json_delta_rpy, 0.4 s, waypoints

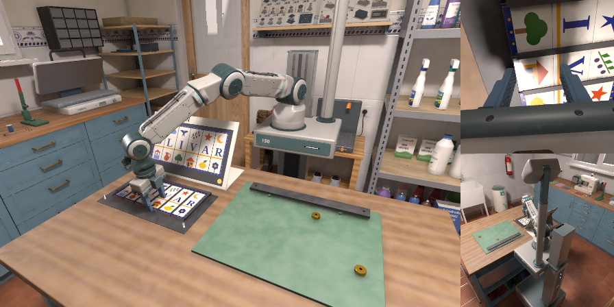R 647 -298 22, -15 0 -99, -99 2 15, 57. Base. Camera 1161 257 531, -80 -41 -43, -44 90 -3

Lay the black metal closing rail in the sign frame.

{"arm": {"position": {"x": 2.0, "y": 5.6, "z": 33.7}, "rotation": {"roll": 0.0, "pitch": -4.4, "yaw": 0.0}}}
